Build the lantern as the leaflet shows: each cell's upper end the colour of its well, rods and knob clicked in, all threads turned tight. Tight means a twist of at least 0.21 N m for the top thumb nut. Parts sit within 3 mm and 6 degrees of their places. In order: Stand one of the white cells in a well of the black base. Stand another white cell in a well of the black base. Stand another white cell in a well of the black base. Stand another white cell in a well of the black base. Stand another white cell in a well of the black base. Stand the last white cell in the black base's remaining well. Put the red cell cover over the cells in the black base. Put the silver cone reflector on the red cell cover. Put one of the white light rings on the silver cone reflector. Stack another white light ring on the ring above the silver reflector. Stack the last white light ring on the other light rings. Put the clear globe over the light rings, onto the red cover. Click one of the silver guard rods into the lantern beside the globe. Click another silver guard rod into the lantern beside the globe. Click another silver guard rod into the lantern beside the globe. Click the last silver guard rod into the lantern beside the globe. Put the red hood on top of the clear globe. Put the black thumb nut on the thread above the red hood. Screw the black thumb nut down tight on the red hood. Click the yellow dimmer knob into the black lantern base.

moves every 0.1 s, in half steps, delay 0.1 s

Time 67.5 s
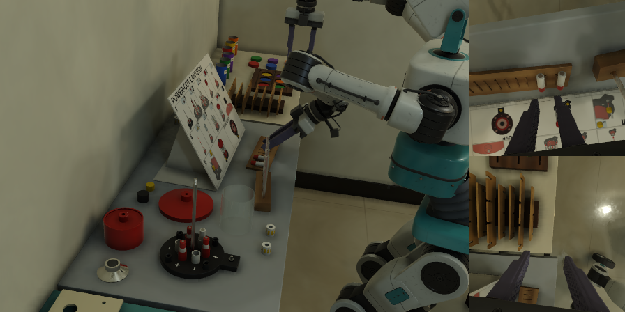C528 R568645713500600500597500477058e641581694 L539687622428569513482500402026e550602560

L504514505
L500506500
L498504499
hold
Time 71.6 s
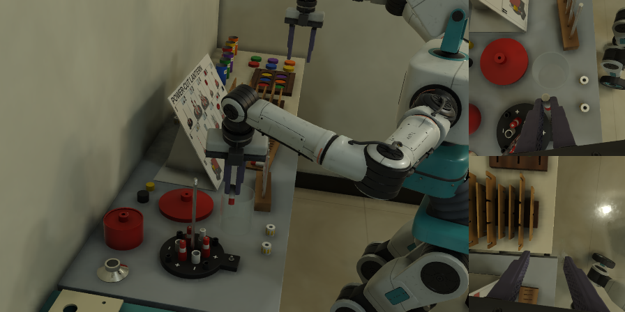C528 R568645713500600500597500477058e641581694 L513665517499594533600500502012e580613462

L449532426536456509500e550528480
L448534428534456512500e539526483
L450536433532460513500e536522488
L464542450519472511500e522516494
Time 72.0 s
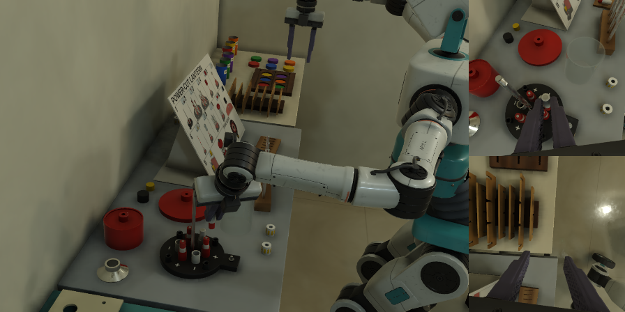C528 R568645713500600500597500477058e641581694 L502672500479581555593500536012e591619457

L479542472510482508500
L491530488505492503500
L497516496502498501500
hold
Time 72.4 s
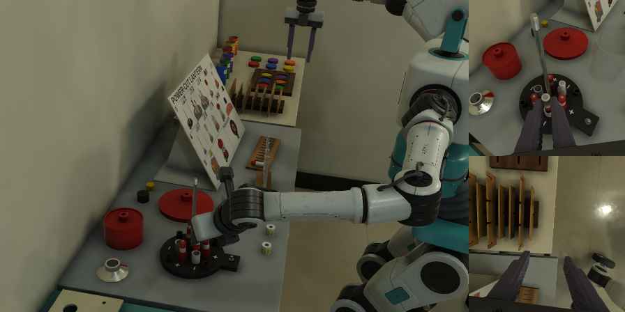C528 R568645713500600500597500477058e641581694 L496680492466573559587500550012e593621456

L502502501
hold
L500500500
hold
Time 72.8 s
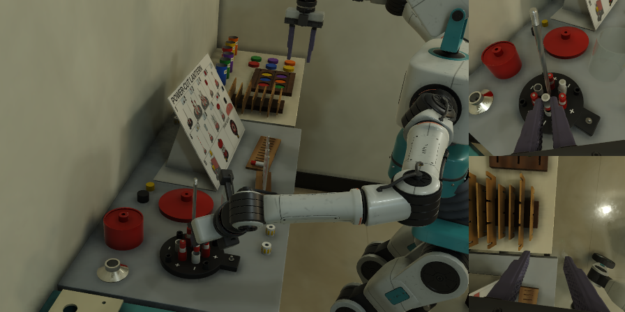C528 R568645713500600500597500477058e641581694 L496681492466573559587500550012e594621456

hold
L500508500
L499516502
L499522502
L500524500
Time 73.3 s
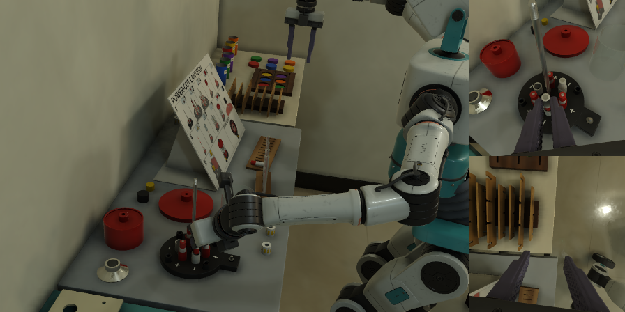C528 R568645713500600500597500477058e641581694 L496683493466573559587500549012e593621456

L500526500
L500524500
L500516500
hold
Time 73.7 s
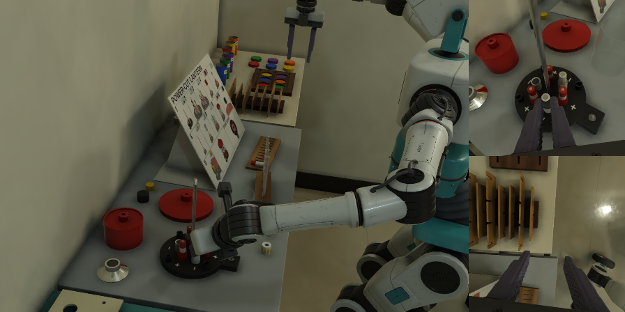C528 R568645713500600500597500477058e641581694 L496689493466573559587500549012e592620457

hold
L500502500500500500510
L500502500500500500507
hold
hold
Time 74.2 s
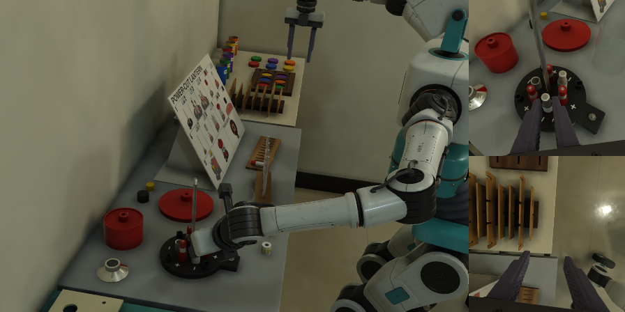C528 R568645713500600500597500477058e641581694 L496689493466573559587500549022e592621457

L500486500
L500462500
L511454509497506496507
L528458524492514493500
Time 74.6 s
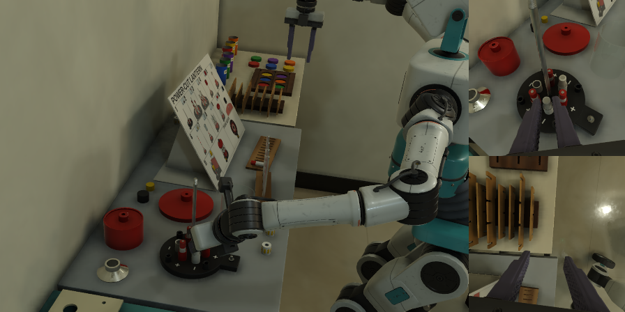C528 R568645713500600500597500477058e641581694 L496684493466573559587500549019e593621456

L548462541484524491500
L567462556477536492500e501498498
L576462565473542492500e495498502
L579462569471544491500e485496506
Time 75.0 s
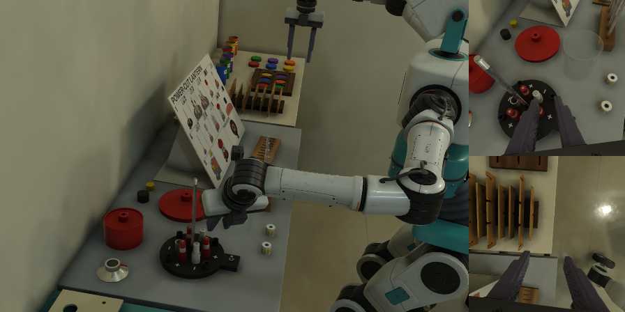C528 R568645713500600500597500477058e641581694 L508675503483583554596501529026e594620456

L574464577470546492500
L562468587470548497500
L542474597471548498500
L522480604475546500500
